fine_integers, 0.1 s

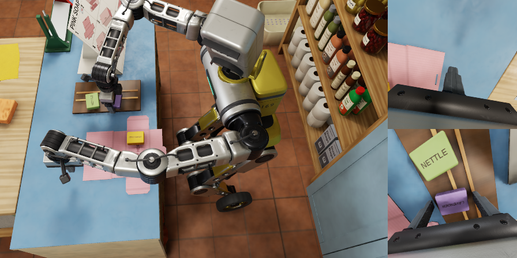R 447 -173 30, -2 -12 -99, -29 -95 12, 88. L 621 102 73, 8 -1 -100, 98 -17 8, 0. Base. Camera 340 567 1121, -14 -44 -89, -97 24 3
44680,-17251,3029,29906,-4474,-51,8832,62088,10209,7323,23583,19845,794,0,0,0,0

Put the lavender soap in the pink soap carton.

44674,-17243,3037,29910,-4477,-57,5832,62089,10215,7317,23583,19848,793,0,-6,8,0
